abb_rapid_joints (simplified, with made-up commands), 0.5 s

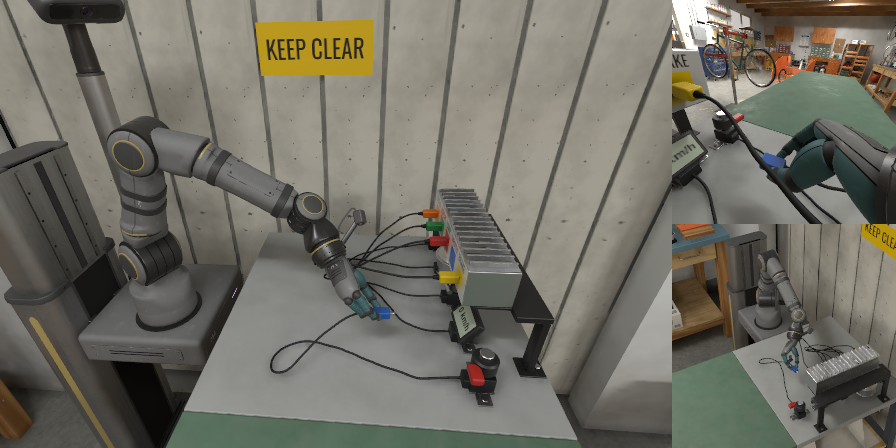R joints 29 10 26 111 110 -40 -33, 549 -134 87, 64 1 -77, 2 -100 1, 5, tips 13 27 104, 13 53 105, 5 37 55. Torso joints 455. Base. Camera 527 -606 536, -8 86 -50, 100 8 -2
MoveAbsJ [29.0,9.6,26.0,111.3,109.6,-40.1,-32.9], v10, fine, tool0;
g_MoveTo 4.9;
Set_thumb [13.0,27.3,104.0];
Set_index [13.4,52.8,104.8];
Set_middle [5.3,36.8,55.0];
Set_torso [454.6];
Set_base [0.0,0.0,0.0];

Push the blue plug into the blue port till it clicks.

MoveAbsJ [21.1,14.2,31.8,89.7,119.2,-60.9,-44.1], v300, fine, tool0;
g_MoveTo 0.0;
Set_thumb [14.1,39.2,100.3];
Set_index [14.9,42.2,101.3];
Set_middle [5.3,37.3,53.4];
